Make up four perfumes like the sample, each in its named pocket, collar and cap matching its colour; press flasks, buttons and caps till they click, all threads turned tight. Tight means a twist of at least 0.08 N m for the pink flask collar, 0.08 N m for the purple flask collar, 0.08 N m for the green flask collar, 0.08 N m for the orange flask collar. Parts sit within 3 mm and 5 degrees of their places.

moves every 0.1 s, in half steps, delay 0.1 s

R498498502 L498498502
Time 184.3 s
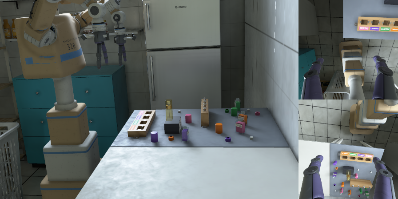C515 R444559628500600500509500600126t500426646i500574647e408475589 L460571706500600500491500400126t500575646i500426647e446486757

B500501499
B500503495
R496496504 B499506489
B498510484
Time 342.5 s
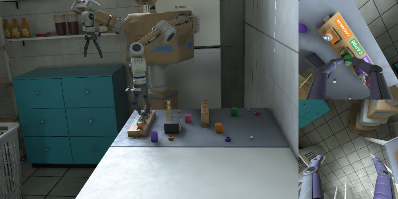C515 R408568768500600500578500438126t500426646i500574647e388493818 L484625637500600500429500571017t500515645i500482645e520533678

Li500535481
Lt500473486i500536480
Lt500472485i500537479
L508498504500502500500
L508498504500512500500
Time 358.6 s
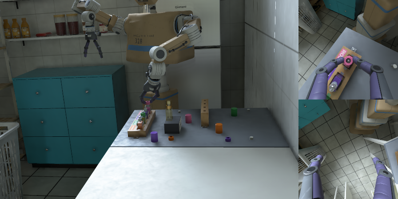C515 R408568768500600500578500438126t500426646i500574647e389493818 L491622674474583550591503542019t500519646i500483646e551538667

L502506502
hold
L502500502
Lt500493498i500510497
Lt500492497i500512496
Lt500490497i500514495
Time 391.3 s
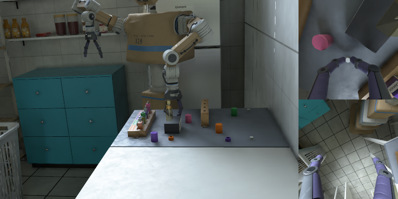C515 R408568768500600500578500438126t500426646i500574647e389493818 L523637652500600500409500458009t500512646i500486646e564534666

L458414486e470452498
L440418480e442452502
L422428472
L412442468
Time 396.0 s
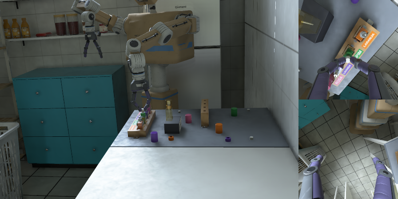C515 R408568768500600500578500438126t500426646i500574647e389493818 L484619637503600501409503458008t500512645i500487646e515535682

L504492504
hold
hold
L504496506t500489496i500516493
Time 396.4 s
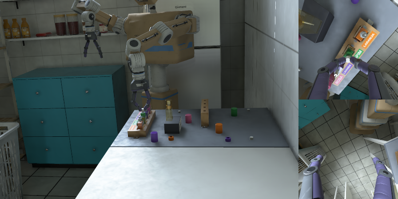C515 R408568768500600500578500438126t500426646i500574647e389492818 L484619637503600501409503458008t500512645i500487646e515534681

L504498506t500496499i500506498
Lt500501500i500499500
Lt500503500i500497500
Lt500505500i500495500
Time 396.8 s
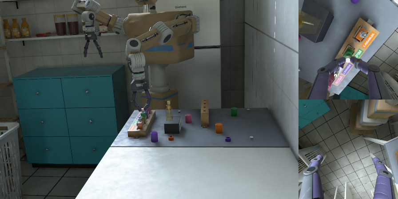C515 R408568768500600500578500438126t500426646i500574647e389492818 L484619637503600501409503458010t500513646i500486646e515534681

L506498504t500507500i500494500
Li500496500
hold
L506494506
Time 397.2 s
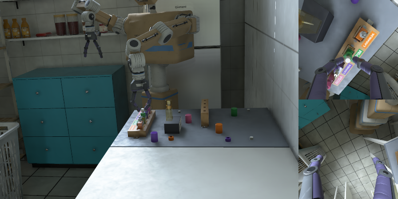C515 R408568768500600500578500438126t500426646i500574647e389492818 L484619637503600501409503458023t500520646i500481646e515534681

L508474508500498500500
L516458514500496500500
L534464532500494500500
L550478548e598454446
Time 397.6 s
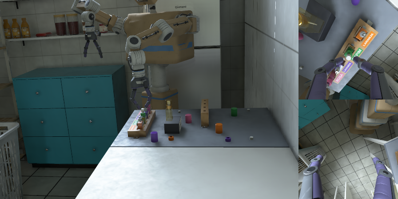C515 R408568768500600500578500438126t500426646i500574647e389492818 L485615637503600500410503456024t500521646i500480646e518530680

L560482558500496500500
L574488568502494500500e608470464
L584494572502494502500e608480474
L592500576502494500500e604490482
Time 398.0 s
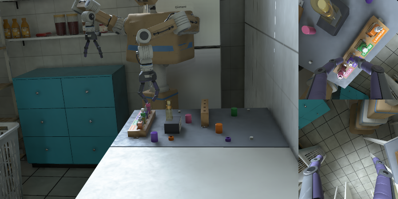C515 R408568768500600500578500438126t500426646i500574647e389493818 L496611648502600499412501453024t500521646i500480646e541521669

L594502572e596500490
L596504568504496498500e588502498
L602504564504494498500
L604504560
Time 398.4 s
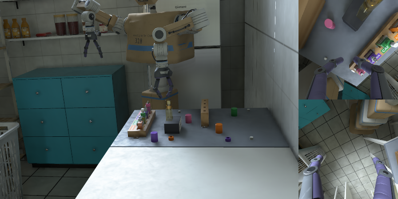C515 R408568768500600500578500438126t500426646i500574647e389493818 L515611662501600499413500451024t500521646i500480646e563520667

L606506556504496500500
L606506550504496500500
L608506544502496498500
L612506540502496498500
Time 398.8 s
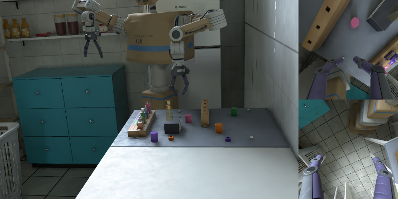C515 R409568768500600500578500438126t500426646i500574647e389493818 L536612673500600499415500448024t500521646i500480646e585523670

L598504532502496498500
L570502522
L538500510502498498500
L524500506
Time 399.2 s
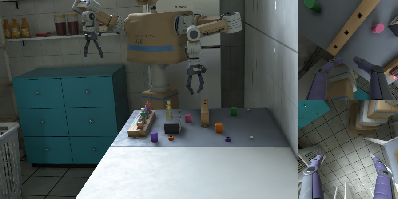C515 R409568768500600500578500438126t500426646i500574647e389493818 L556614679500600500416500446024t500521646i500480646e605528681

L522500506
L524500508
L524498506
L522500506500498500500
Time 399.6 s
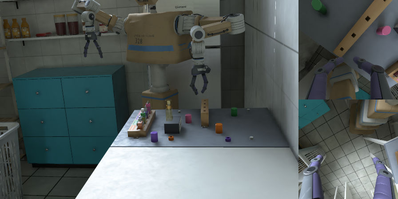C515 R408568768500600500578500438126t500426646i500574647e389493817 L561614680501600501416501445024t500521646i500480646e610530685

L520502508
L526500508
Re500500498 L554500508498498500500e542492548
L590504508498496500500e560474580
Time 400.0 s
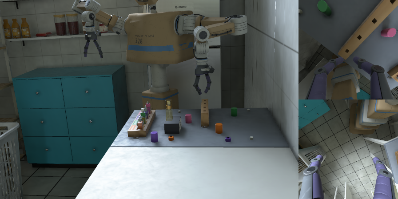C515 R409568768500600500578500438126t500426646i500574647e389493817 L566615681501600501417501445024t500521646i500480646e614532689

L622506503498496498500e566448600
L628504499498496498500e550438594
L614508496500496500500
L610510490498496500500
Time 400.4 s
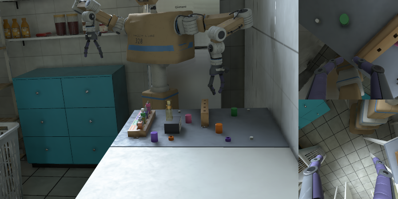C515 R409568768500600500578500438126t500426646i500574647e389493817 L587617681500600501418501442024t500521646i500480646e626524707

L610516486498496500500
L608520486498494500500
L600528484498494500500e506504514
L590536482498494500500e502514498
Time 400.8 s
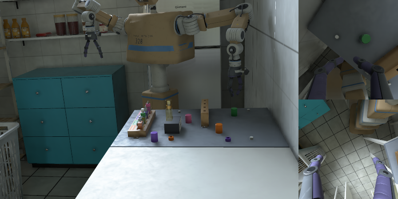C515 R409568768500600500578500438126t500426646i500574647e389493817 L610621678500600501420500440024t500521646i500480646e629519717

L564548486498494500500e496520480
L536554494e494524474
L512548498500498498500e494520476
L502538500498498498500e494516480
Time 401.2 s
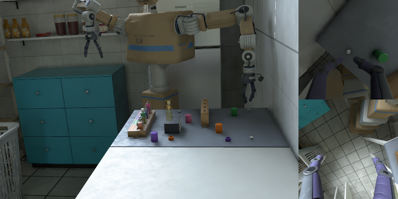C515 R409568768500600500578500438126t500426646i500574647e389493817 L624631675499600500423499437024t500521646i500480646e629523715

L500522504e496512488
hold
L498498504500500500500
hold
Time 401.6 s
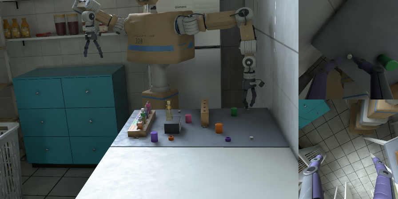C515 R409568768500600500578500438126t500426646i500574647e389493817 L625636674500600500423500436024t500521646i500480646e628525712

hold
L498502502
L496508500
L496514500
